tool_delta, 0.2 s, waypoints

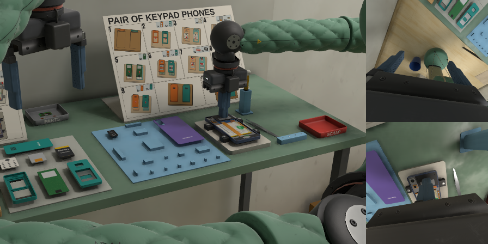R 124 565 1330, 1 100 0, 89 -1 45, 0. L -204 302 785, 0 100 0, 64 0 77, 110. Camera 604, 1 41 91, 100 -3 0

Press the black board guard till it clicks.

R500500505500500500501 L500500500
